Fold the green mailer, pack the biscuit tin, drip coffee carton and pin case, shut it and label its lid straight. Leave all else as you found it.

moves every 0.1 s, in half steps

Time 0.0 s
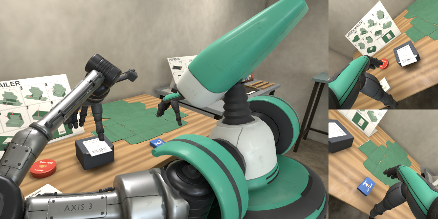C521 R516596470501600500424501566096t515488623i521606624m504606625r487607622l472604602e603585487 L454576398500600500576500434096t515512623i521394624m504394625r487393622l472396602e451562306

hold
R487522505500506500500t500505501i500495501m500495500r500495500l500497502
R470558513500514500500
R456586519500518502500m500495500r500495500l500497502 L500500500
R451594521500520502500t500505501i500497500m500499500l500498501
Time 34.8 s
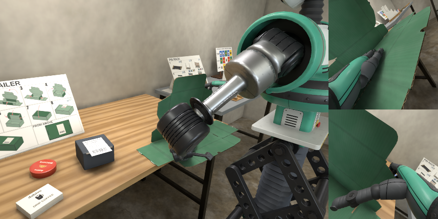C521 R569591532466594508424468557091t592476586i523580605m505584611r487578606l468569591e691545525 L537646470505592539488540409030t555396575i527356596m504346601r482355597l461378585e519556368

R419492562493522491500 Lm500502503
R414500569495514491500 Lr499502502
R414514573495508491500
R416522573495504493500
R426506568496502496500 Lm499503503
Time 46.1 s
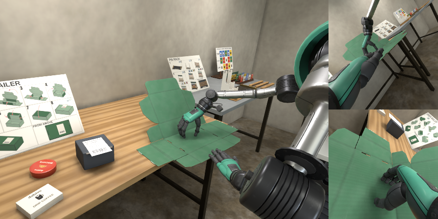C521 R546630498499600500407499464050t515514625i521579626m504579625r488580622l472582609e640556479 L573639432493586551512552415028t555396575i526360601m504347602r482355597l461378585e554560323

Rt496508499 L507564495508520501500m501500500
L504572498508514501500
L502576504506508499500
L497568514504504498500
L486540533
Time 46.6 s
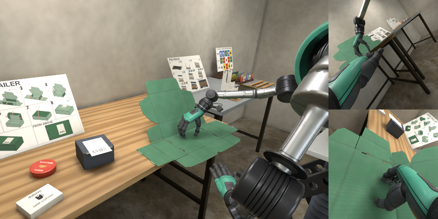C521 R546630498499600500407499464050t515514624i521579626m504579625r488580622l472582609e640556479 L574656432499582557502557418028t555396575i526360601m505347602r482355597l461378585e555568334

L480512552
L475498560
L480490558
L491474543
Rt496508500 L505458531500498500500
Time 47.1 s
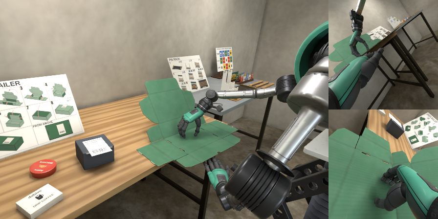C521 R546630498499600500407499464050t515514624i521579626m504579625r488580622l472582609e640556479 L570656445499582557502557418028t555396575i526360601m505347602r482355597l461378585e555571341

L506448517498494500500
L504444515498488500500m500499499
L502442516494480499500m500498498
L502442520492474499500r501498498e571522457
L499440528490468499500m500497496r501498497e559522478
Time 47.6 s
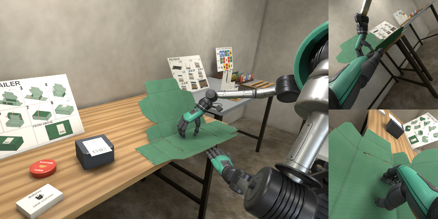C521 R546630498499600500407499464047t513516624i521579626m504579625r488580622l472582609e640556479 L572643448493585552514553416026t555396575i526360601m504350606r482359602l461378585e564572331

Rt499506500 L494446536488468499500m500497497r501497497e529518507
Rt501503500 L483454542486476498500m500495495r501496496e493510529
Rt503500500 L473464543484486498500m500494493r500495494
Rt505498501 L463474544480494496500m500493492r500496495
Rt506497501 L459484546479498494500m500492490r500497495
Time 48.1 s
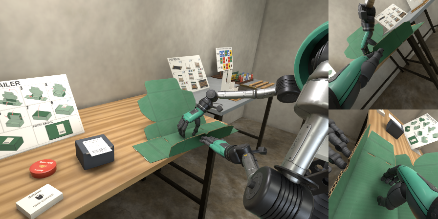C521 R546630499498600500407499463043t510521623i521579626m504579625r488580622l472582609e640557479 L568633457487591539531541414026t555396575i526360601m505351607r483355597l461378585e562574338

Rt507495501 L459498542481500494500m499492490r500499499
Rt507494501 L466508533483500494500m499493490r499501501
Rt508494502 L491502505492500497500m498494491
Rt509493502 L517490476504500502500
Rt509492502 L535494457508498503500m497495492
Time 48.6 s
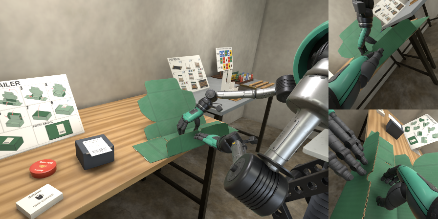C521 R545630499498600500407498463045t512519624i521579626m504579625r488580622l472582609e640557479 L564631460490594531531533411029t555396575i526360601m505346601r482355597l461378585e556573343

Rt510491501 L539504454508500503500m498496493
Rt510490501 L533518451506508503500m498496492e511488455
Rt511490501 L522524446504518502500m499497493
Rt511489501 L500510440502516500500m499497493
Rt511489501 L483488436502510500500m501500500
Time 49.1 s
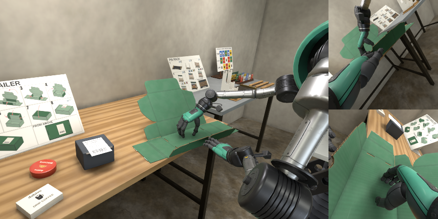C521 R545630499498600500407498463047t514517624i521579626m504579625r488580622l472582609e639556479 L571634447491592537523538410030t555396575i526360601m503342595r482355597l461378585e558569331

Rt511489501 L465466432502500500500m501503504
L457454429502494500500m501503505
Rt510489501 L453448429502492500500m501505506
L455450433502492500500
L470468459e475440473
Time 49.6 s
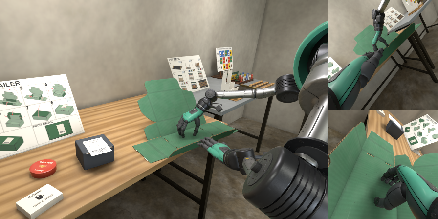C521 R545630499498600500407498463050t516514625i521579626m504579625r488580622l472582609e639556479 L561622429489591539525540412029t555396575i526360601m504346601r482355597l461378585e552550315

Rt508491500 Le485474494
hold
Rt507492500
Rt505493500 L500500500
hold
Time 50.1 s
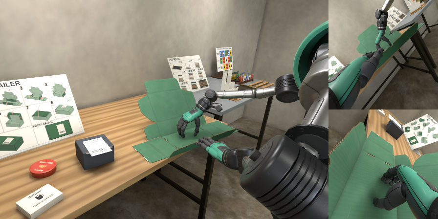C521 R545630499498600500407498463051t518513625i521579626m504579625r488580622l472582609e639556479 L559621427489591539526540412028t555396575i526360601m505347602r482355597l461378585e550547314

Rt504494500 Lt503502500i500499498
Rt503494500 Lt519519511i499507506m500506506r501502503
Rt502495500 Lt522547530i497520516m499520516r502511511l501503504
Lt501576545i496524518m499532519r504519516l505508510
Rt501496500 Lt457591541i496525515m499537517r504527519l510516515
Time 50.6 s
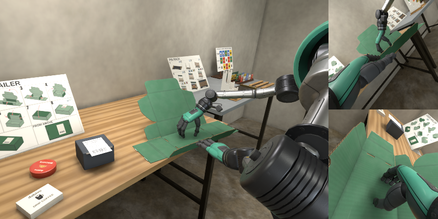C521 R545630498498600500407499463052t518512624i521579626m504579625r488580622l472582609e639556479 L559620427489591539526540412049t577436601i523379617m504365616r484365607l462380589e550547314

R510520501498500502500 Lt441574523r503526514l510515513
Rt501496500 Lt456544506m500516504r502519508l506510508
Rt500497501 Lt481521497r501511504
Lt491508498l501501501
Rt499497501
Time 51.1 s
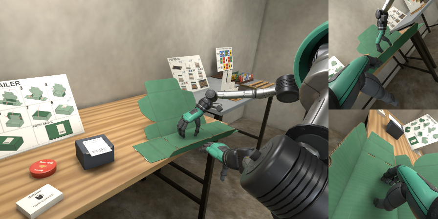C521 R545630498498600500407498463051t517513624i521579626m504579625r488580622l472582609e639556479 L559620427489591539526541412096t520512623i521394624m504394626r487393622l471397603e550547314

hold
R508496503t499498500 Lt498494501i500511501m500506499r500506500l501505503
R510456501e537502528 Lt499489502i500516502m500511500r500511500l501509505
R512414501498504504500t499499500e558498544 Lt500484501i500515501m500512500r500511500
R525396497499508506500t499502500 Lt500487500i500513500m500513500r500511500l500509504
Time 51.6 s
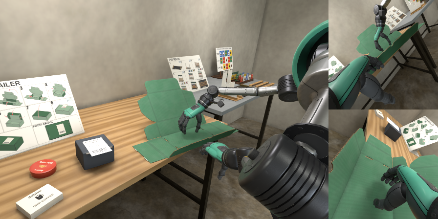C521 R546625499498600499407498463053t516511625i521579626m504579625r488580622l472582609e646556484 L559620427489592539526540412086t515505625i521407625m504401625r487401622l472402606e550547314

R547412495499516508500t499503500 Lt500490500i500511500m500512500r500511500l500511503
R571436494499524510500 Lt500490500i500505500m500512500r500511500l500512502
R589460494497532512500 Lt500494500i500505500m500505500r500511500l500506500
R595472492497534514500 Lm500505500r500504500l500503500
R595478492497536514500 L493488511496506500500t500497500m500504500r500504500l500501500
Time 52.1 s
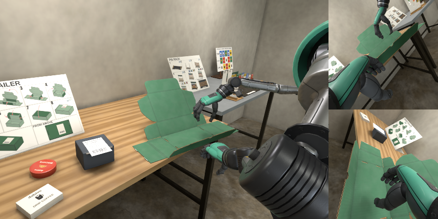C521 R563606498488599501402488485050t515514625i521579626m504579625r488580622l472582609e675560491 L559620427489591539526540412055t515489625i521420625m504417625r487418622l472416609e550547314

R595480492498536514500 L476464532488518499500t500497500i500502500m500502500
R593482492498534514500 L463446544482526500500t501483498i500509499m500505499
R587482493498532514500 L461440546482528500500t500498500i500501500m500501500
R583484495499532512500 L463442544482526498500t500502500i500498500
R583482495499532512500 L463444544482524498500
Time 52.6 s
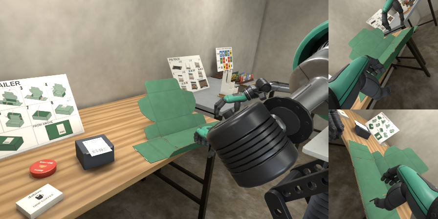C521 R586601496477597506404476514050t515514625i521579626m504579625r488580622l472582609e704559486 L551609437496596528509528404045t515482624i521423625m504421625r488420622l473418609e537537323

R583482493499530512500 L463444544482526498500
R587482493499532512500 L463440546482528498500
R587482493499534512500 L463438548482528498500
R559486494501522510500 L476456534488520497500
R524494499502510504500 L493480513
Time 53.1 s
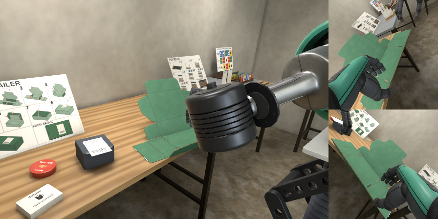C521 R605596494469594513413467537050t515514625i521579626m504579625r488580622l472582609e726551476 L543595447501599515489515402050t515486624i521421625m504421625r487420622l473418609e530533335

hold
R500500500
hold
L500500500
hold
hold
